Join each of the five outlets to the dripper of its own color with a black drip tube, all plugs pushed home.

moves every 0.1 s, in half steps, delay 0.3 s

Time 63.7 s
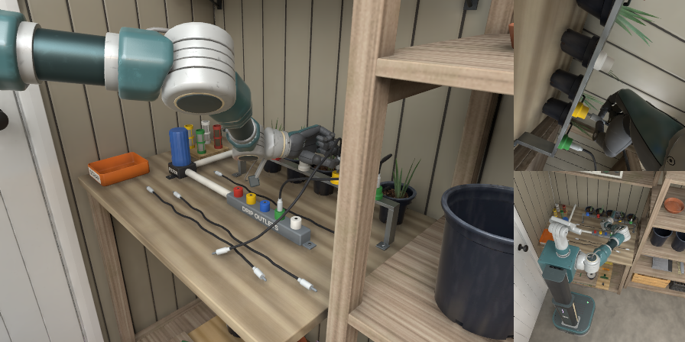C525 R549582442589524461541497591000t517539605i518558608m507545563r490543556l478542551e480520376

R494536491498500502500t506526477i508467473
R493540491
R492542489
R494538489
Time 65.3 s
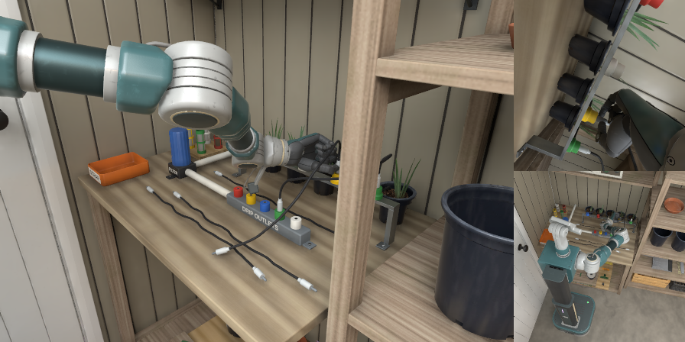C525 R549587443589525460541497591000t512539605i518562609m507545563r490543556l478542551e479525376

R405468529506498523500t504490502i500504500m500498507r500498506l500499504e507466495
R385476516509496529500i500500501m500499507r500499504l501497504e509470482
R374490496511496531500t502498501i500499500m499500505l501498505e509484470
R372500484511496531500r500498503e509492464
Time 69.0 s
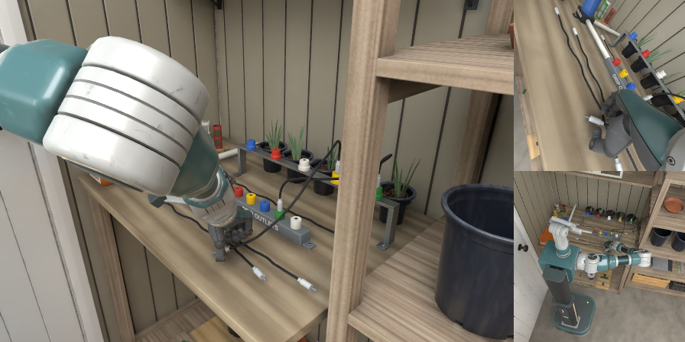C525 R484617408505600499518500598015t517526607i517568608m506543574r490540566l479539560e475520319

R496500501
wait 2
Rt501505499i501495500
hold
Ri500495500
Rt500502500i500495500
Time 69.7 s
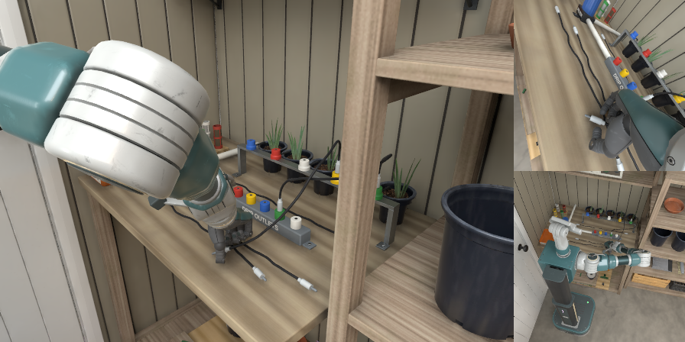C525 R484618408505600499518500598014t517526607i517568608m506543574r490540566l479539560e475520319

Ri500495500
Rt500501500i501495500
Rt500503500i501495500
Rt500504500i500495500
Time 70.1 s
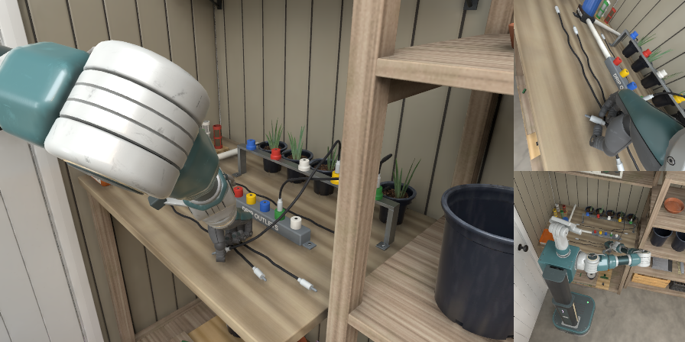C525 R484618408505600499518500598006t517531606i518561608m506543574r490540566l479539560e475520319

Rt500504500i500495500
Rt501503498i501496497m500500499r500500499l500500499
Rt501508495i502491494m500500497r500500497l500500497
Rt502513492i503488491
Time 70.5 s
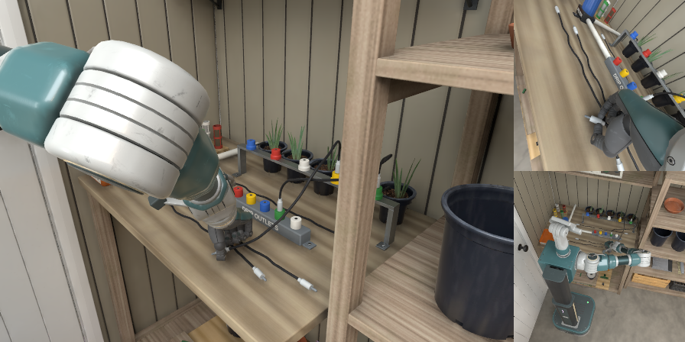C525 R484618408505600499518500598002t517534607i518557609m506543574r490540566l479539560e475520319

Rm500500497r500500497l501500497
Rt502514493i503487492m500500497r500500497l501501497
Rt501514493m500500497
Rm500500497r500500497l500500498
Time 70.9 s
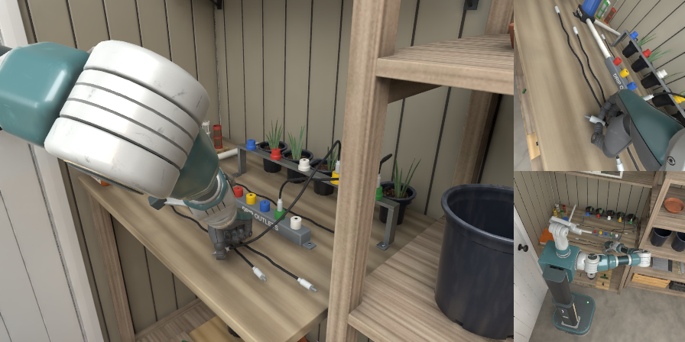C525 R484618408505600499518500598000t518535606i519556608m506543571r490540563l479539557e475520319

Rm500500497r500501497l500500498
R498498500t503521486i505480485m500500497
R498496500t504529478i507473476m500500497l500501498
R498490500t504530477i507472475m500501498r500501499
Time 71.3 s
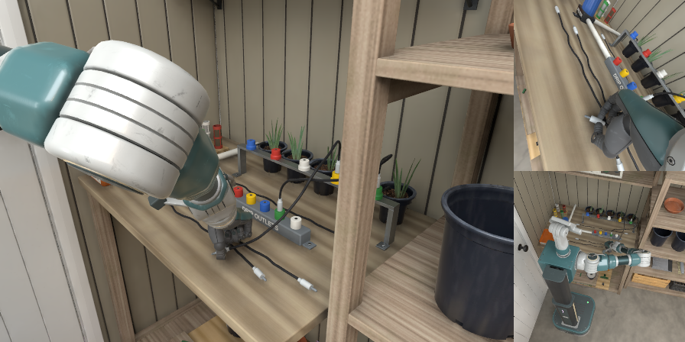C525 R484618408505600499518500598000t518535606i519556608m506543568r490540560l479540554e475520319

R496482501t504528480i507474478m500501498r500501498
R496464503499500496500t504522485i506476482m500500497r500501497l500501498
R499438506499498492500t503518488i505479485m500501497
R501428518497490482500t502514491i504483489r499501498
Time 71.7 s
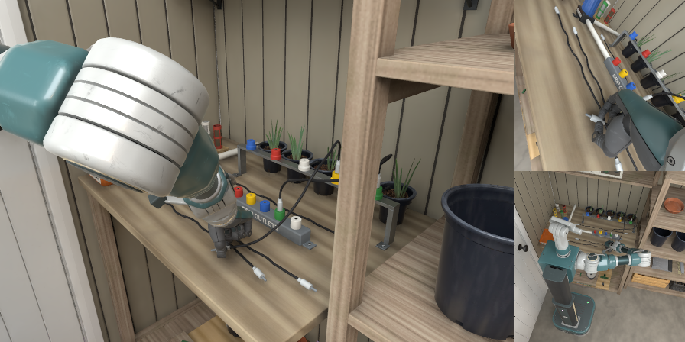C525 R484617408505600499518500598000t517537606i519556608m506544564r490541558l479540552e475520319

R504436536495482468500t501516490i504482488r499502499l500501499
R504452550495476458500m500500501r499502500l500501500
R506460554497474454500e516500534
R504466552501474453500
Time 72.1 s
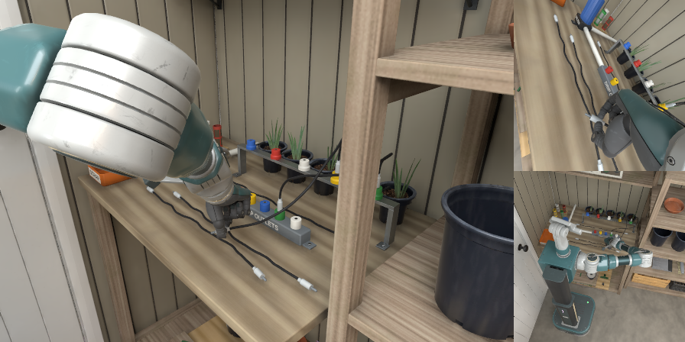C525 R485605410514599499513499599000t518536606i519556608m506545561r490542555l478541550e475516316

R504470550503474453500
R506476550505474453500
R506478552507474452500
R506484552509474454500
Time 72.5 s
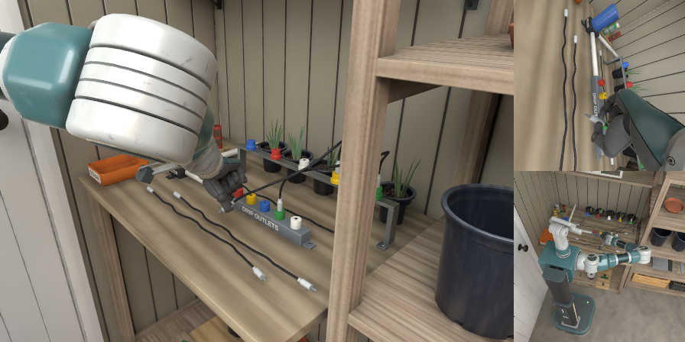C525 R488596421545589502495500600000t518536606i519555608m506545562r490543555l478542550e477516323

R508486553511474456500
R510494553513474455500t502518489i504481486
R513500555515474455500t502520488i505480485e498540523
R511508557517474457500t502521486i505479483e496546523
